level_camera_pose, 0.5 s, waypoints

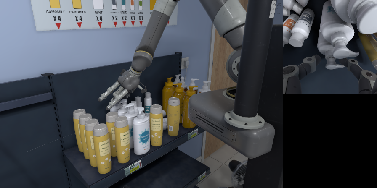R -121 374 995, -46 84 28, -58 -5 -81, 46, tips 0 -35 176, 30 125 157, 0 34 178, -30 125 157. Base. Camera 601, -1 33 94, 100 3 0
R470593499454584528442495419046t500500500i500500500m500500500r500500500 B500500500

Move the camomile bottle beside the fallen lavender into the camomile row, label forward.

R471590498454584527444495417046i500499500r500499500 B500500501
